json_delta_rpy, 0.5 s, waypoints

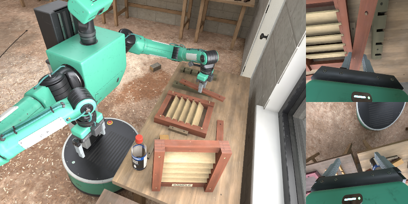R 312 -339 205, 0 0 -100, 0 100 0, 110. L 553 324 99, 0 1 -100, 16 99 1, 34. Base. Camera 717 -672 859, -32 67 -67, 89 46 4

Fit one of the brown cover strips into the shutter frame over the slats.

{"right": {"position": {"x": 0.2, "y": 0.1, "z": 0.0}, "rotation": {"roll": 0.0, "pitch": -0.1, "yaw": 0.0}}, "left": {"position": {"x": -42.8, "y": -41.3, "z": -18.7}, "rotation": {"roll": -0.2, "pitch": 0.4, "yaw": 15.4}, "grip": 0.22}}
